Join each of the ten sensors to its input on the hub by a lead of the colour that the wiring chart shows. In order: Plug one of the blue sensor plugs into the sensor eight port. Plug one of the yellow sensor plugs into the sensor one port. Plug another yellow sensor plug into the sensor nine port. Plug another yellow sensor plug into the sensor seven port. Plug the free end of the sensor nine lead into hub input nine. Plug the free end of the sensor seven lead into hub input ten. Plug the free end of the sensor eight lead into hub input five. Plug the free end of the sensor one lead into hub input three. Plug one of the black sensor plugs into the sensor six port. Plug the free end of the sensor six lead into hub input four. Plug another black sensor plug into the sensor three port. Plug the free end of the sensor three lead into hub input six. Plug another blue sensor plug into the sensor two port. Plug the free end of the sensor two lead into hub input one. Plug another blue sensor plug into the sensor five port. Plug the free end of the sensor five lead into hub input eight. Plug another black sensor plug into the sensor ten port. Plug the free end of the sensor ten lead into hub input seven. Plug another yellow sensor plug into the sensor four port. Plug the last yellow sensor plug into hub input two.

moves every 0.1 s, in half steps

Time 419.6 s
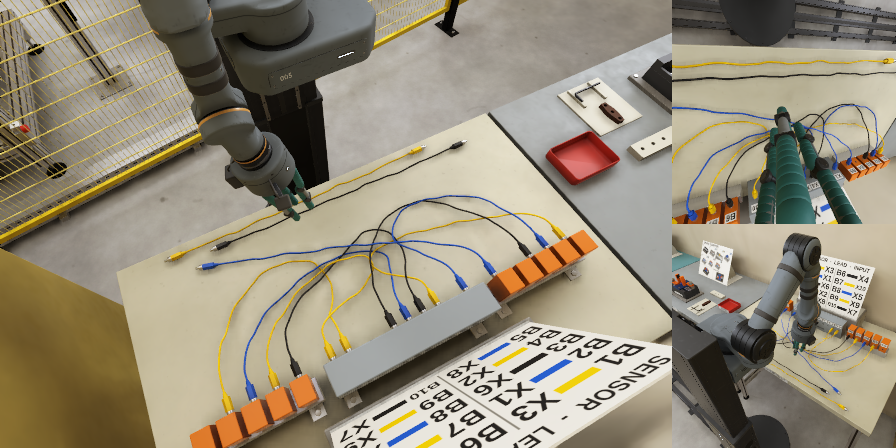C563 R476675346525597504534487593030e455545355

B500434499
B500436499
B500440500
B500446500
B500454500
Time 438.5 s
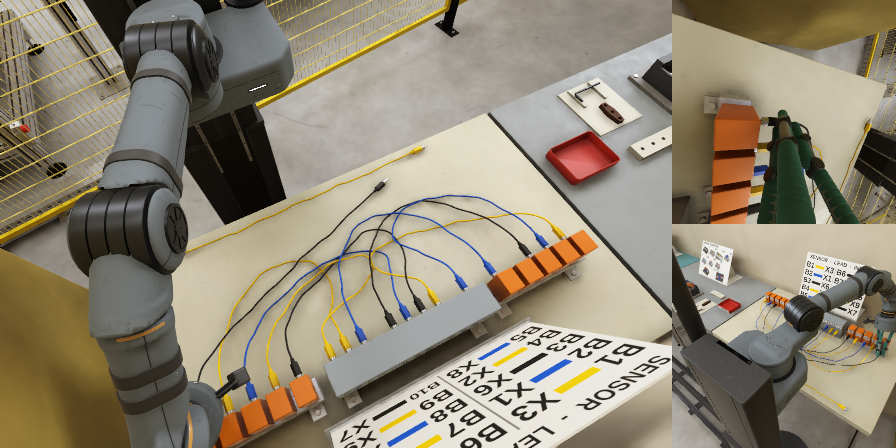C563 R437687252473595517405471511019e450583289

R512500481
R512500479
R515500476
R513500477
hold
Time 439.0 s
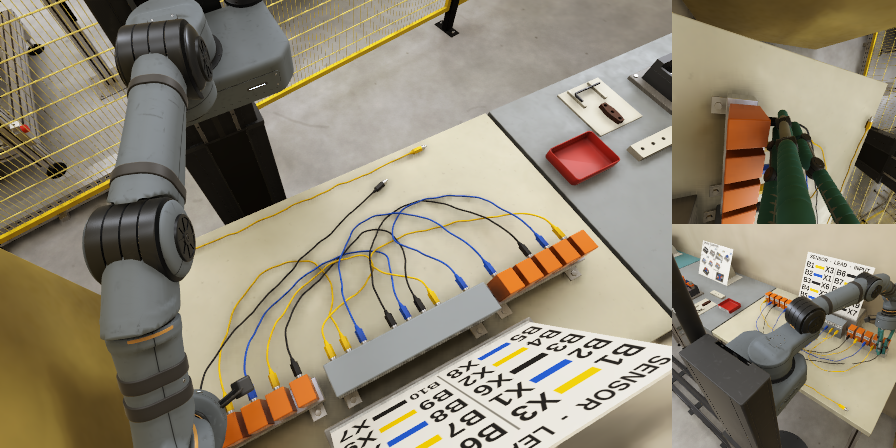C563 R438687250473595518405471512019e450589288

R503500493
R497500503
R497498505
hold
hold
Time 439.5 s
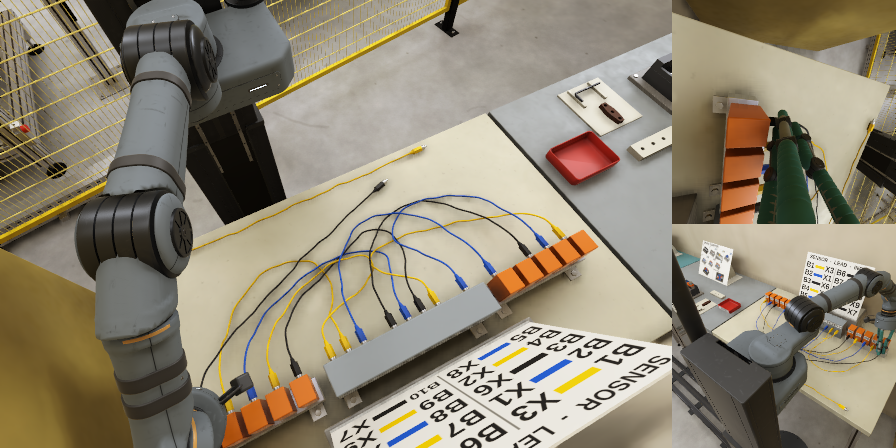C563 R438687250473595516405472511019e451585288

hold
R497500503500500500510
R497500503500500500506
hold
hold
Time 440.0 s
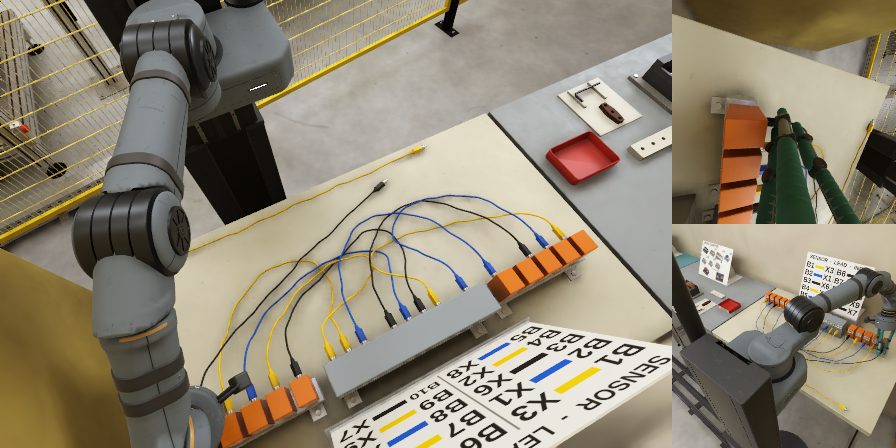C563 R437687250474595515405472511025e450585288

R500492502
R499472506
R496454517502496500500
R494446544502486502500
R499452568504476501505
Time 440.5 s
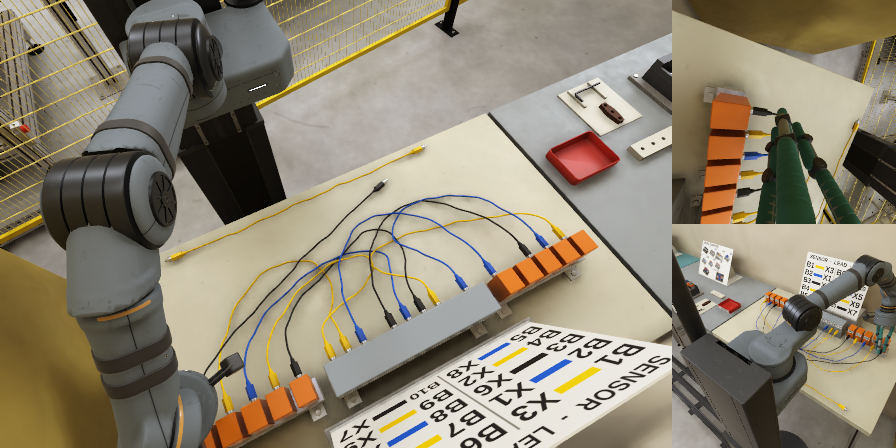C563 R436677257472595514404472504025e451573291

R527470582504470499500
R546486588506466501500
R557494588506464501500
R560498585506464501500
R560498583506464501500
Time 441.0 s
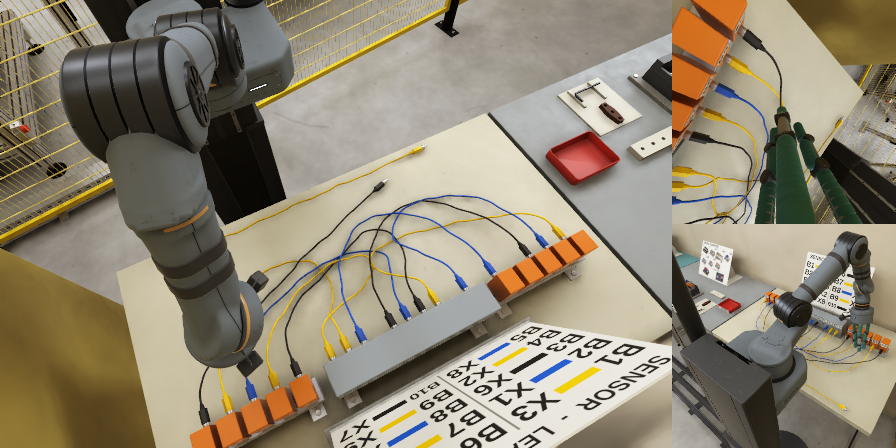C563 R450674280469595508408473471030e463555304

R560498583506464501500
R562500583506466499500
R561500581506466499500
R561500581506464501500
R562502583506464501500
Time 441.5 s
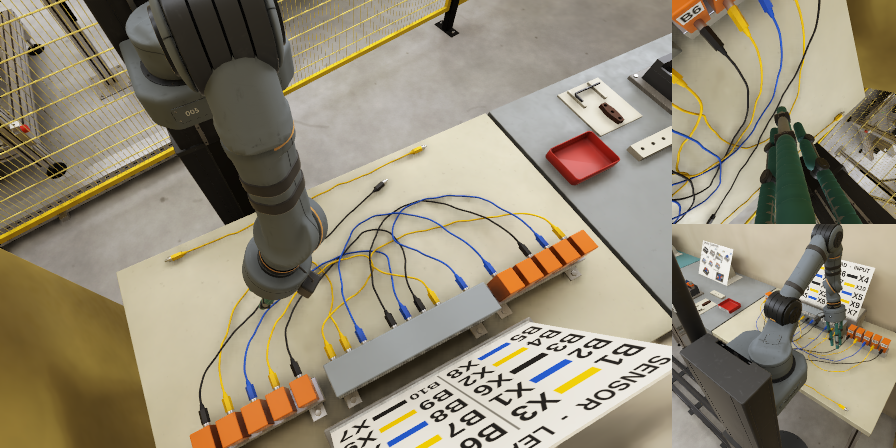C563 R466674302468595501423475441030e480548317

R563502580506466499500
R563502580506466499500
R563502580506464499500
R563502580506464499500
R563504580506464499500
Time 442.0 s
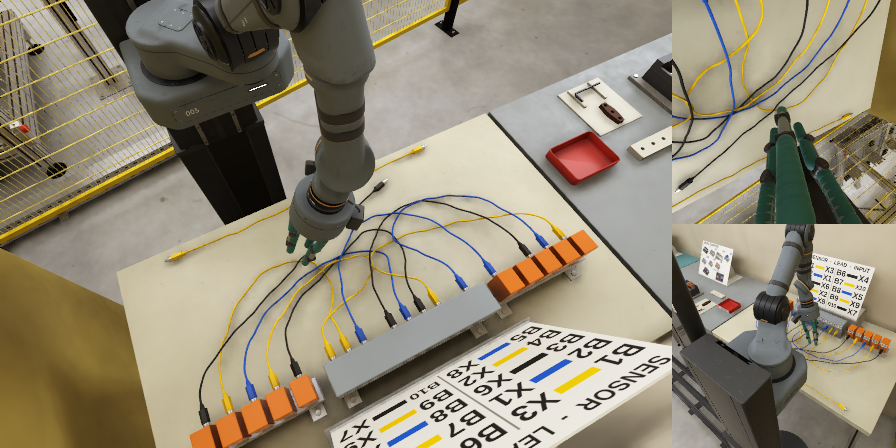C563 R483674324470595494448478418030e497545334

R561506581506466499500
R561506581506466499500
R563506580506464499500
R565508580504464499500
R563510580504464499500
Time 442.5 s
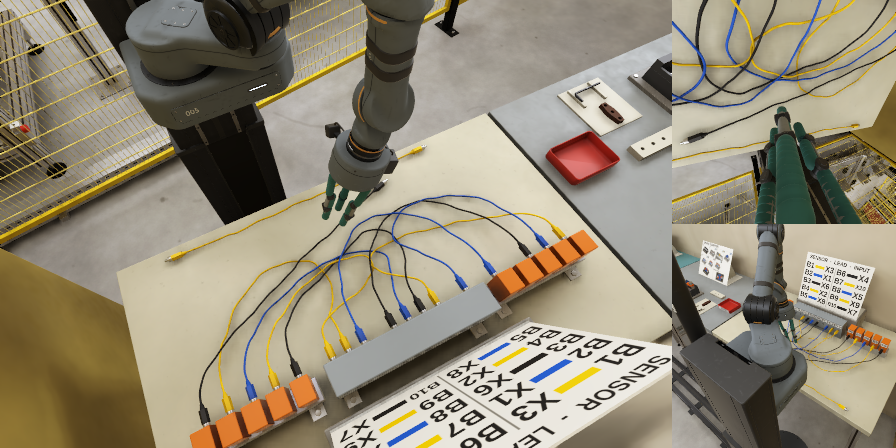C563 R501676346473596488478482404030e513546356

R563514580506464499500
R562522574506464499500
R556532565506464499500
R545536555506468499500
R536538541504474499500
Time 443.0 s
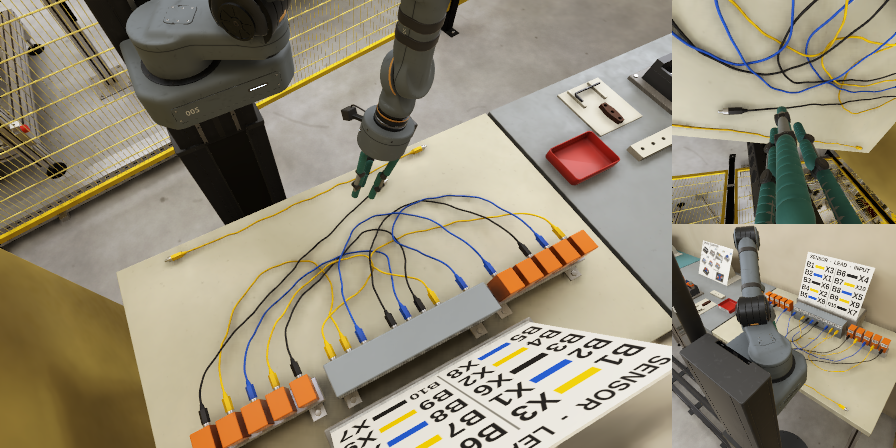C563 R515683364478596484510486401030e526552375

R524532525503480497500
R511516512
hold
R500498498500500500500
hold
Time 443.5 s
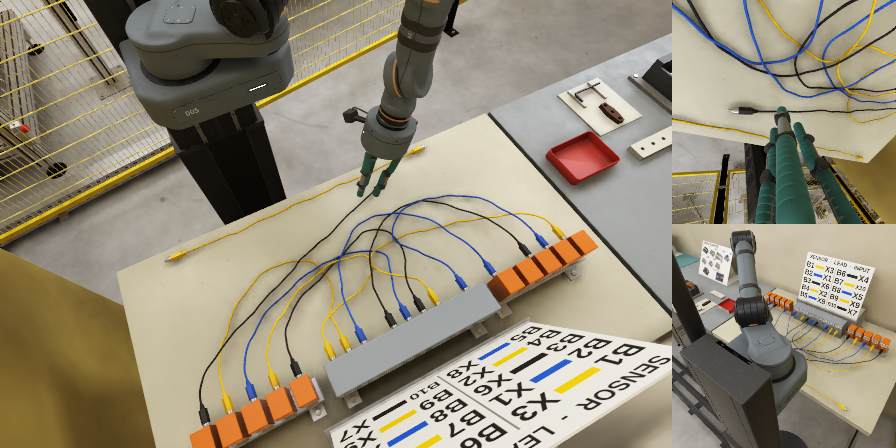C563 R517686366479596484516487402030e529556379

R502500500
hold
hold
R507514515500496500500
R517528529500494500500e510528535
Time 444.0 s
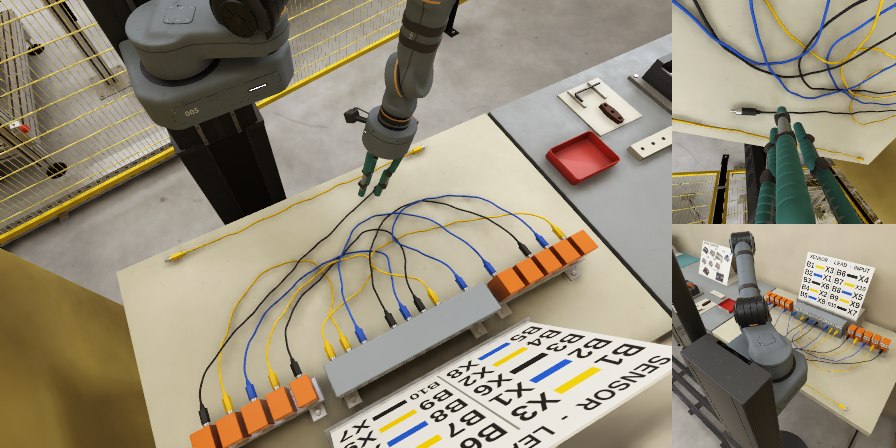C563 R518689368480597484518487402030e529557380

R523538538500492500500e514538542
R523542538500490498500e522538536
R516540525500490498500e521540528
R510536510500494500500
R508524506
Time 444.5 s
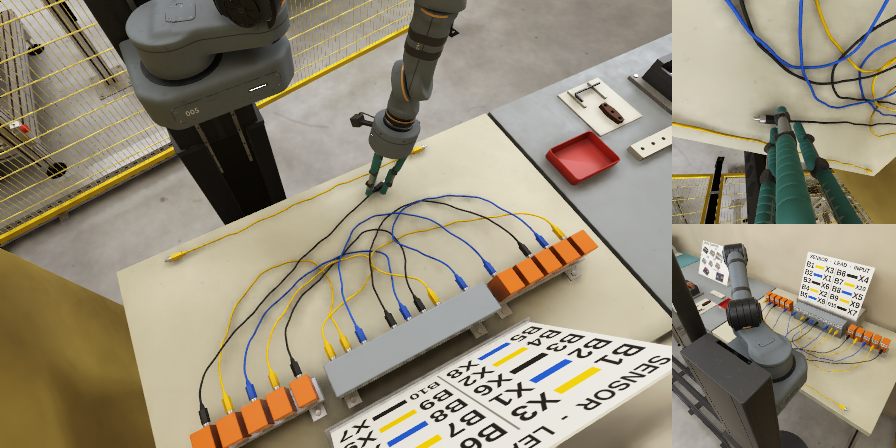C563 R522699375481596482525487404030e534568388

R503514505
R502506502
hold
hold
R500500500500500500479
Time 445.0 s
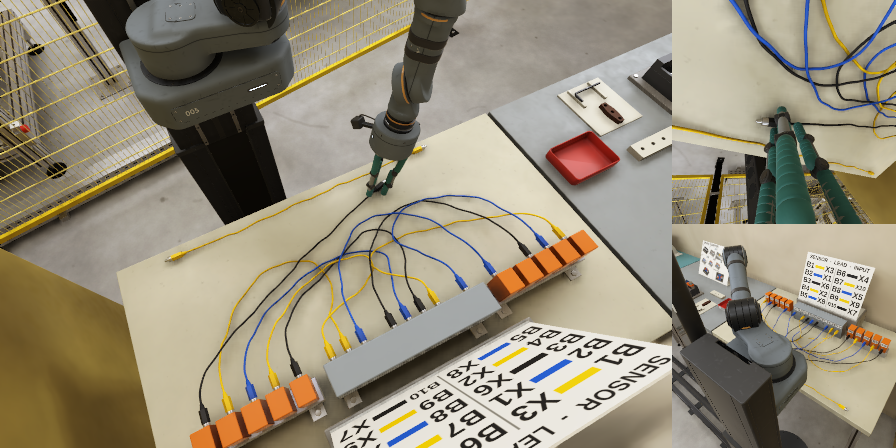C563 R523700375481597482525487404030e535570388

hold
hold
hold
hold
hold
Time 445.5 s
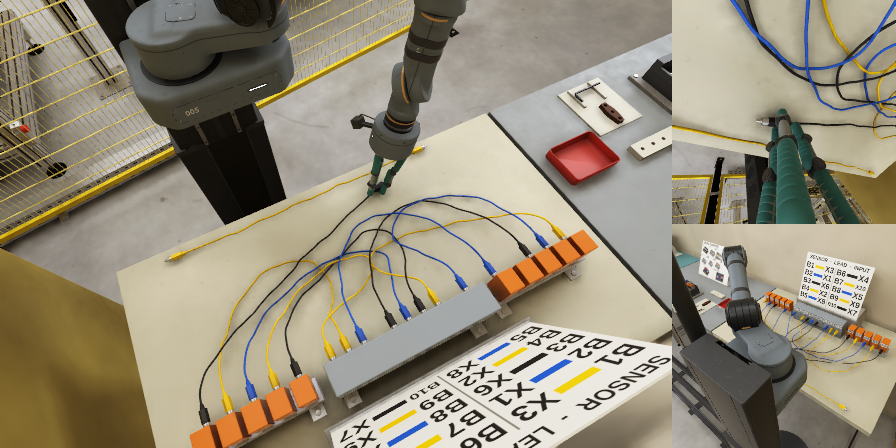C563 R523700375481596482525487404021e535570389

hold
hold
hold
hold
hold
hold
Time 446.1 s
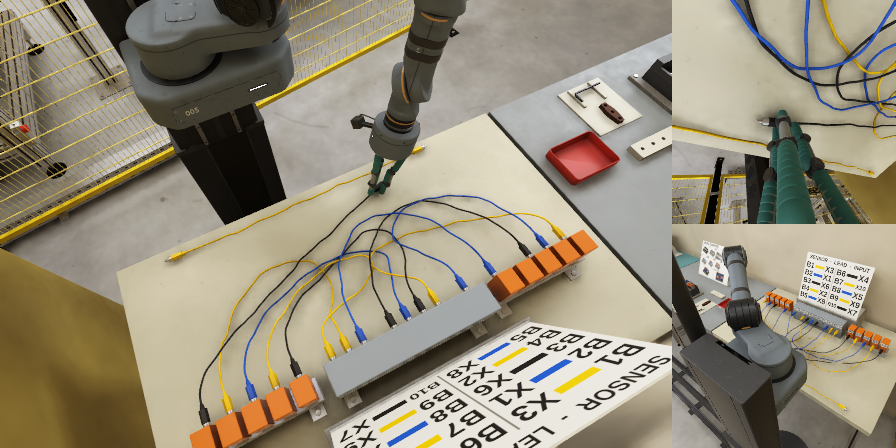C563 R523700375481596482525487404019e535570389

R500486500
R500472500
R498458498502510500500
R497448495500522500500
R494440483500530500500
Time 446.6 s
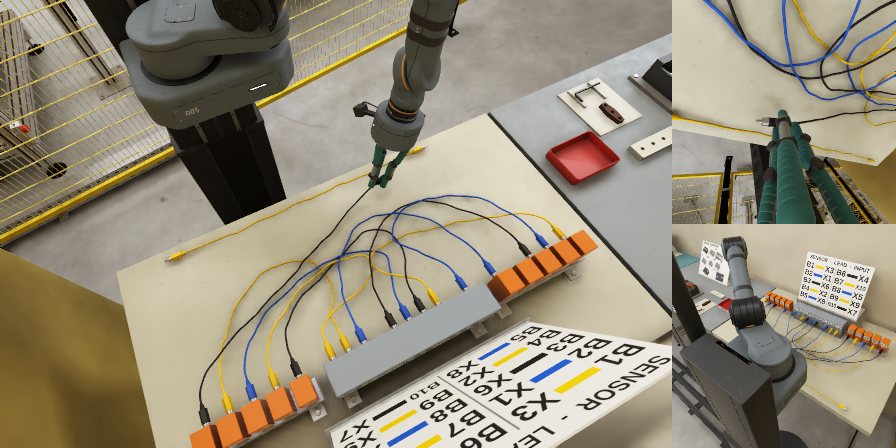C563 R523690374480597483514486402019e532561388

R492440475500536502500
R490446465502538502500
R488454458502538502500
R486466446502538502500
R486476438500540502500
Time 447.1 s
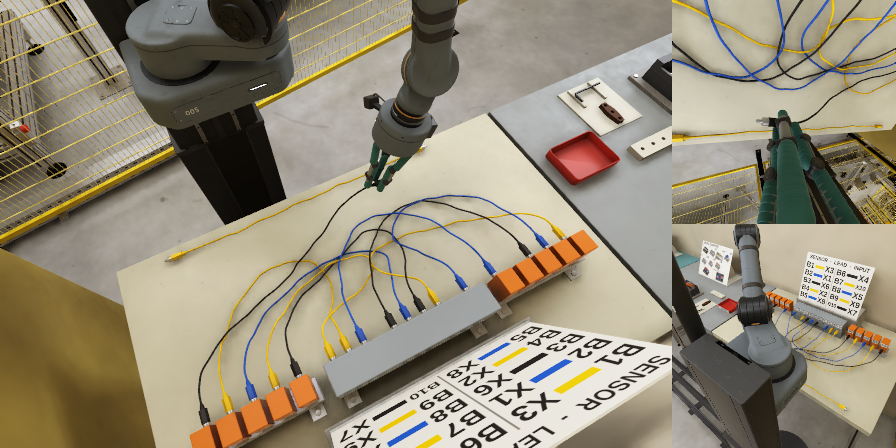C563 R520677363475597493479487403019e524549375

R487484433500538502500
R487488433500538500500
R489492433500538500500
R489494433498536500500
R487496433498536500500
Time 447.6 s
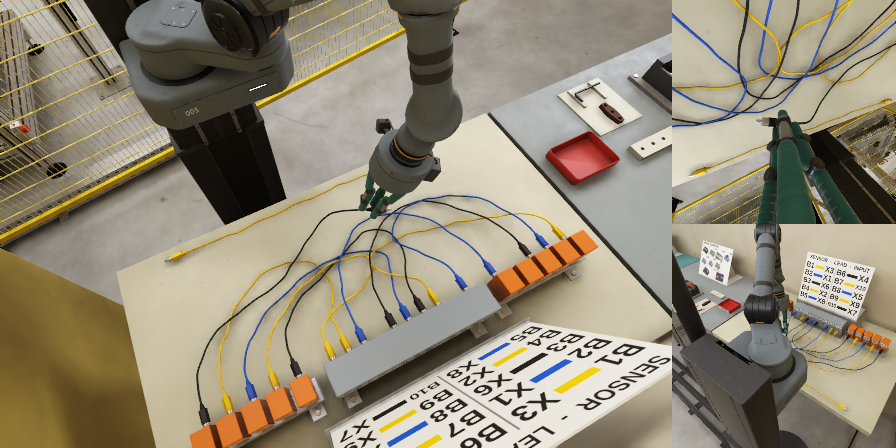C563 R517674345474596502447487416019e517549357

R487498433500538500500
R489500433500538500500
R489500433500536500500
R489502433498536500500
R489502433498536500500
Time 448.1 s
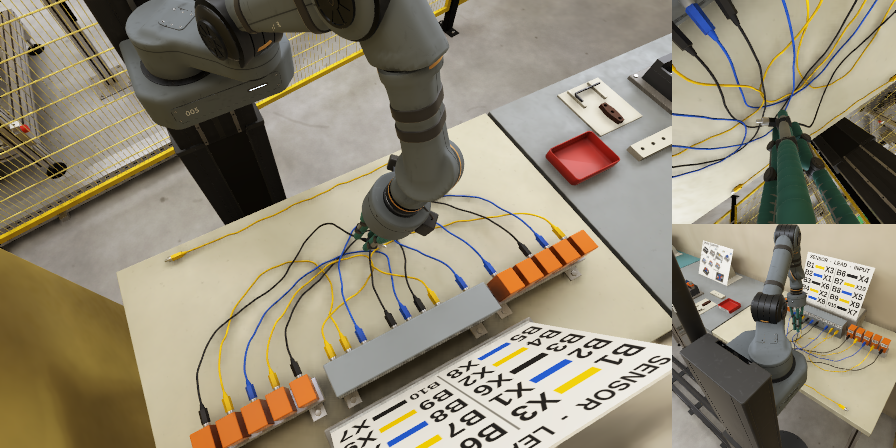C563 R514675327475596511421486440019e510552341

R489502433500538500500
R489504433500538498500
R491508432500536498500
R491510434500536500500
R494518438498538500500
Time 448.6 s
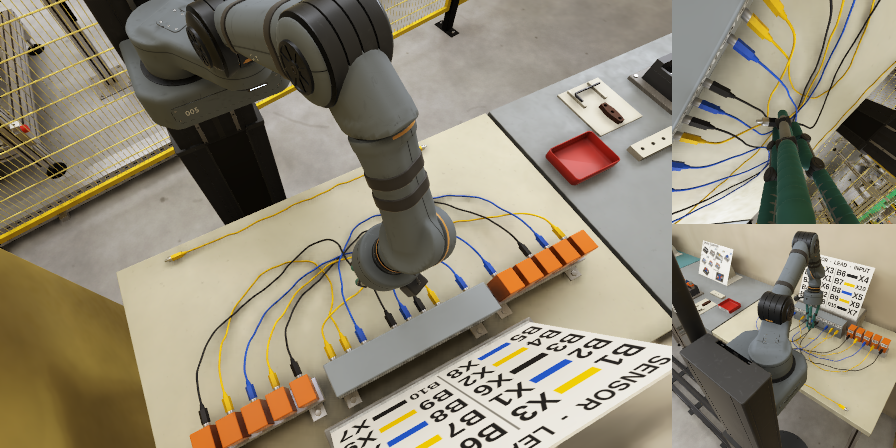C563 R512676308480596520405486472019e503560325

R497528441498538500500
R502536452500536498500
R506540464500534498500
R509536475498530498500
R509526486498524498500
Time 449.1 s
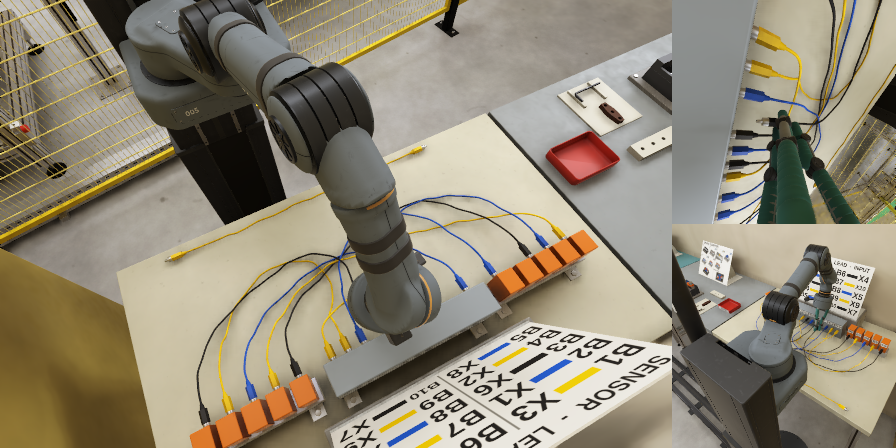C563 R513686298487596525401486503019e498573315

R505512493498514498500
R502504498
hold
hold
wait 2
R500500498
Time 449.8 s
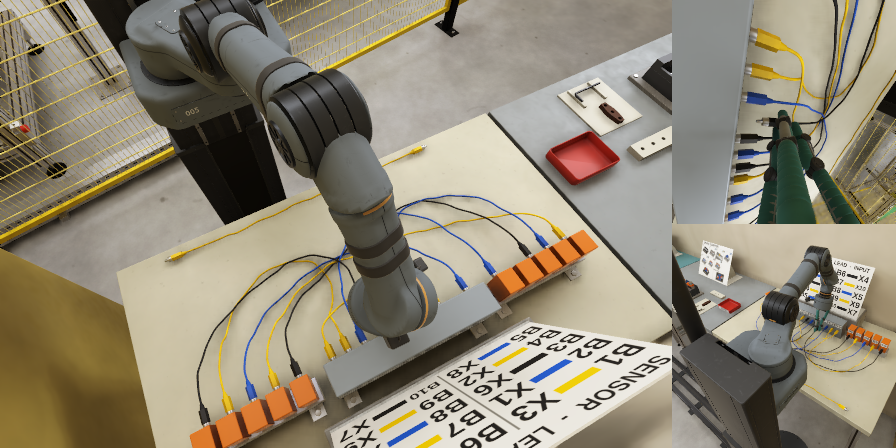C563 R513687297489596524401487507019e498574314

R505500485
R512500473500498502500
R514500470
R511502477
R510500479500500498500
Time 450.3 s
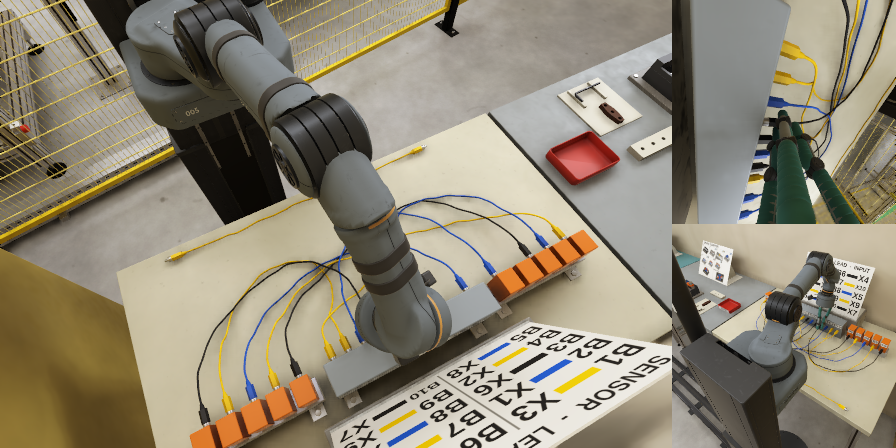C563 R516687291488596525401486506019e498580312

R508500480
R509500477
R510500473
R509500475
hold
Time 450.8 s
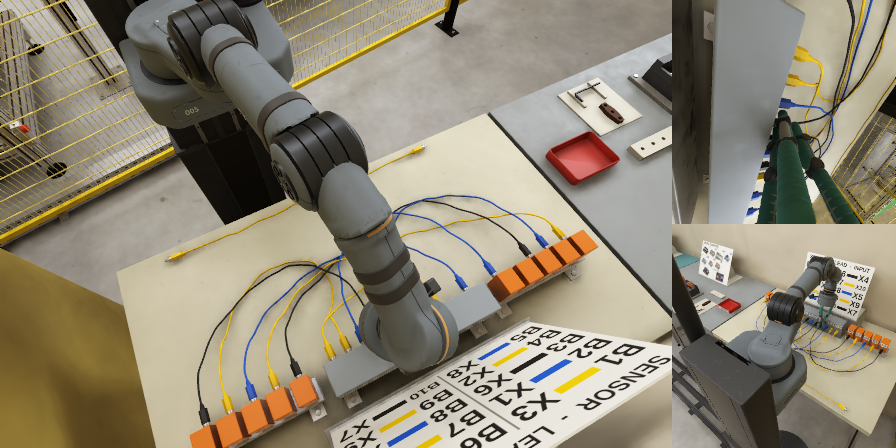C563 R517687289487596526401485506019e498585310

R501500494
R498500502
R497500505
hold
R497498505
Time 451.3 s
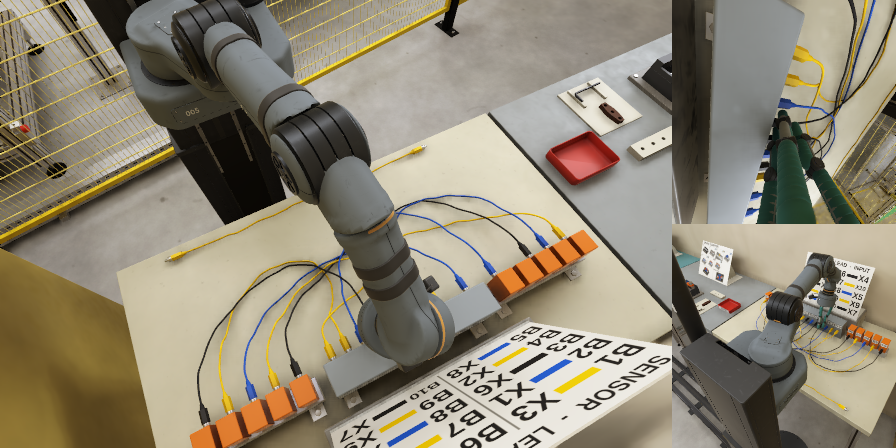C563 R517687289489596524401487506019e498581311

hold
R497498505500500502510
R497500505500500502506
R498500502
hold
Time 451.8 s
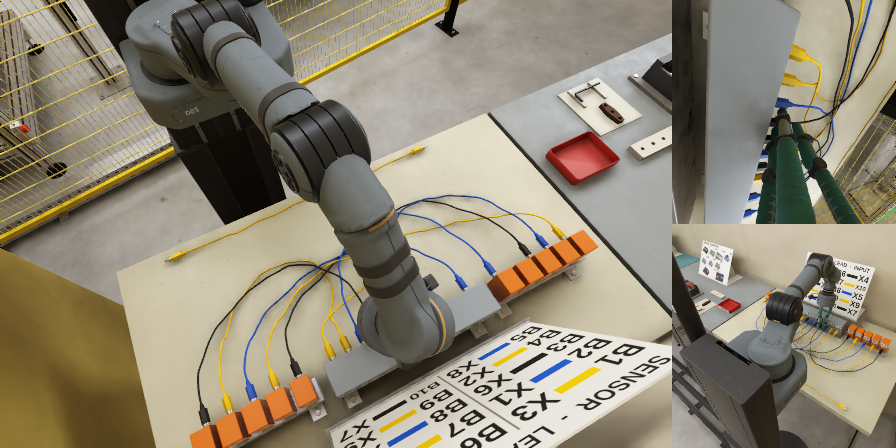C563 R517687290488596524401486506025e498582311

R500496500
R499478504
R496458511
R490446537500490500500
R486446565500478500505
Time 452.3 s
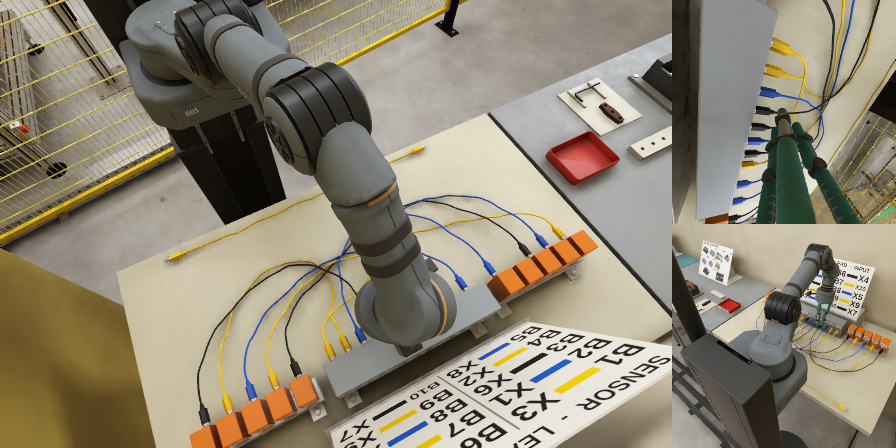C563 R515678295487596523401487501025e498572314

R497462589500468500500
R511480602502464502500
R521494604502462502500
R525498601500460502500
R525498603500460502500
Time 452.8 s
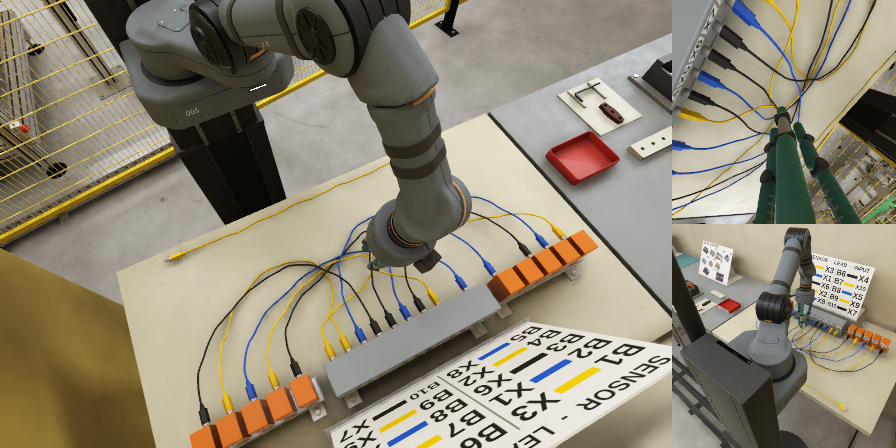C563 R519674322480597517406487467030e506556332

R525498603500462502500e545482582
R527500603502462502500e544488585
R529502600502462502500
R528502598500462500500
R528502598500464500500
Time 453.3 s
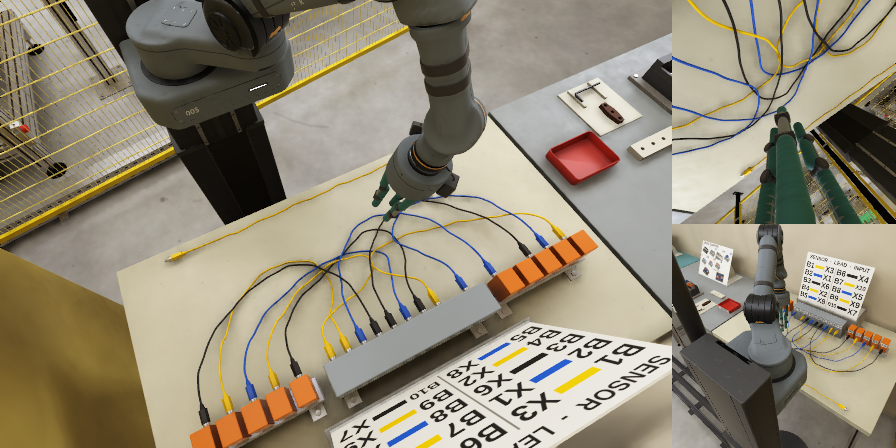C563 R526674349475597509424487436030e518552355

R529502600500464500500
R529504602500462500500
R529506600502462500500
R530510598502462500500
R528514598500462500500
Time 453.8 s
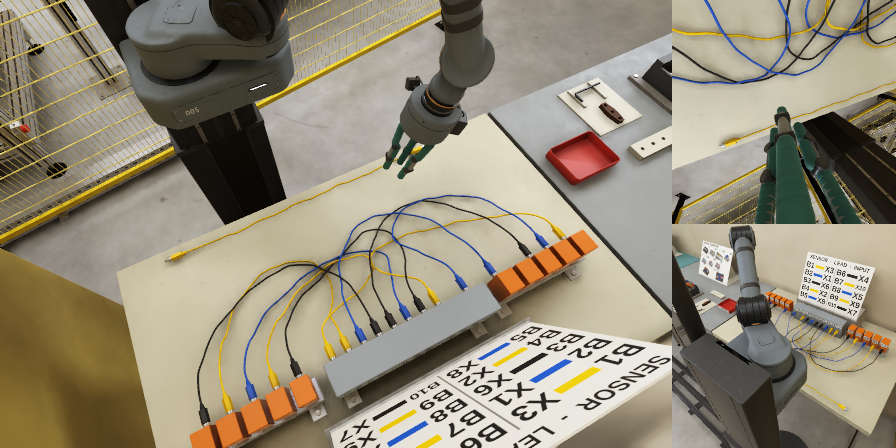C563 R534676376474596500452486413030e526552379

R530520598500462500500
R528530588502464500500
R522538573502464500500
R516540554502468500500
R512538536500476498500
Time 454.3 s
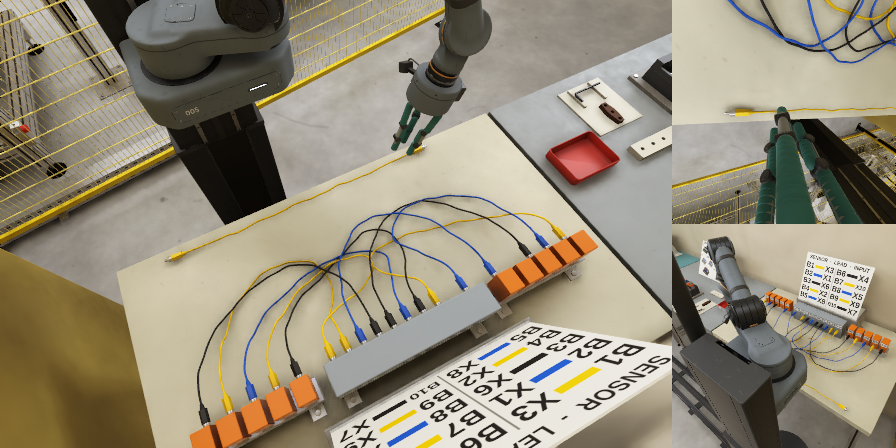C563 R540685396475596491483486402030e533559400

R506522519500488498500
R501506506
hold
R500500498502500500500
hold
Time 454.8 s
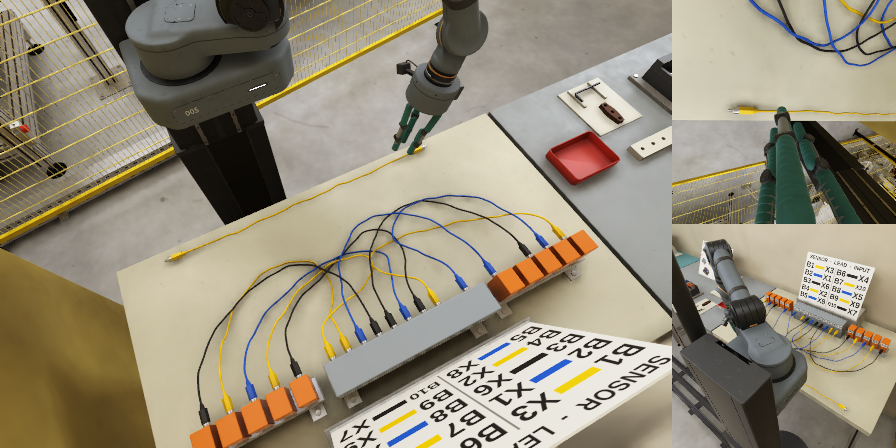C563 R540687398476596491486487402030e534562403

hold
R513514511500496500500
R525528521500492500500
R530538526500490500500
R532542526500490498500
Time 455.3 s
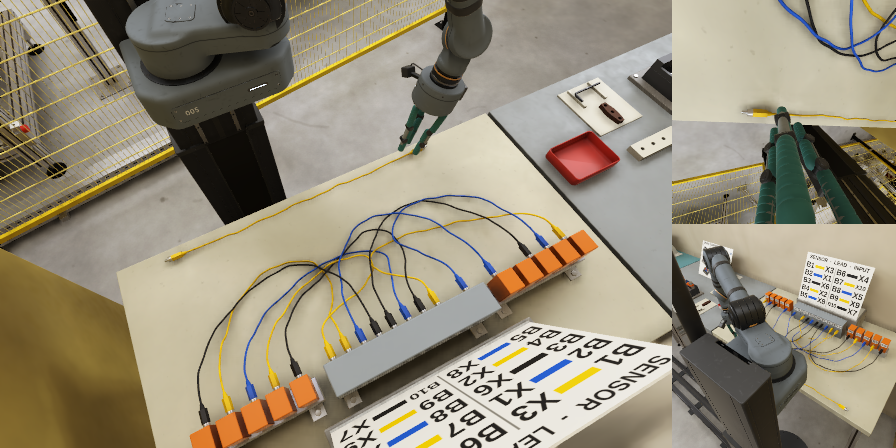C563 R546693402476596489491487401030e536568406

R522542518500490498500
R512536510500492498500
R507524503
R504514501
R502508500502500500500
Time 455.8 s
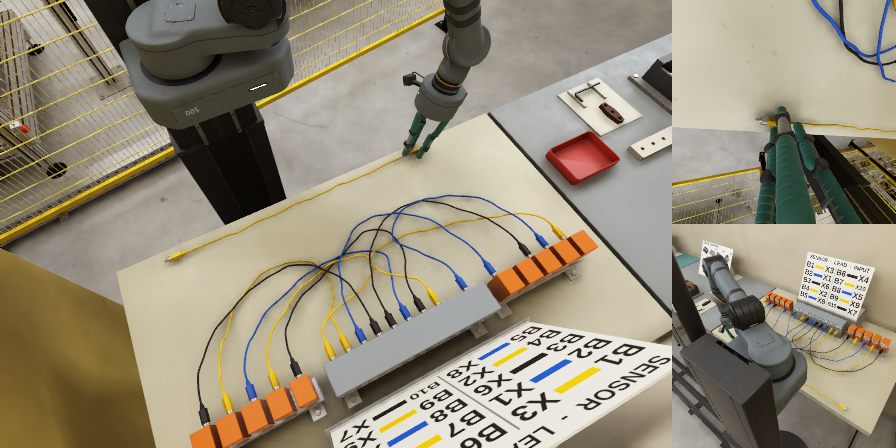C563 R548700404477597488496487401030e538577409

hold
hold
R500500500500500500480
hold
hold
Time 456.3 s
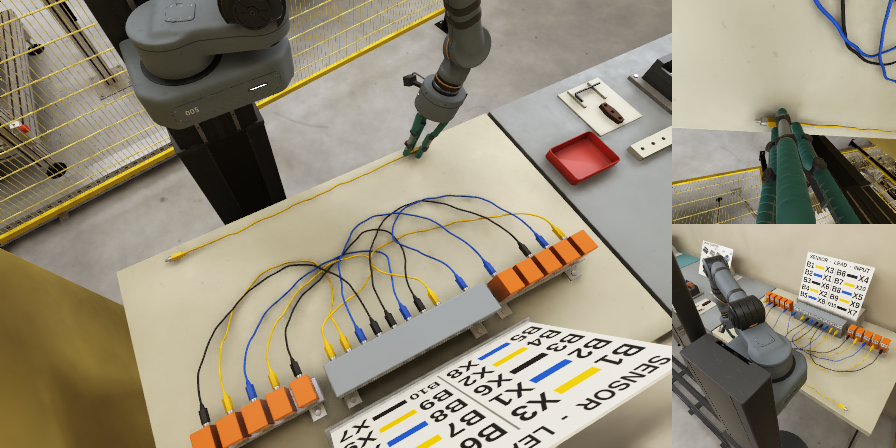C563 R548701404477597488496487401021e538577409

hold
hold
hold
hold
hold
